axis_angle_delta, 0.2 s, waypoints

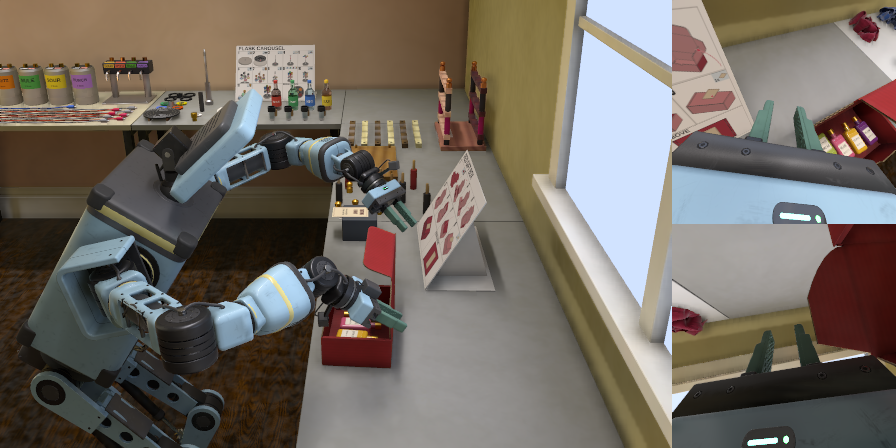R 659 -224 187, 79 20 -58, -24 97 0, 30. L 683 202 214, 64 -49 -59, -62 -79 -1, 30. Base. Camera 645 -1529 1010, -8 91 -42, 100 8 -2

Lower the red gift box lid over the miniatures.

right position: 0.0 -0.4 -0.5; rotation: 0.04 -0.31 -0.95 2.3
left position: -0.5 0.3 -1.0; rotation: -0.05 -0.03 1.00 9.2
base: 0.0 0.0 0.0
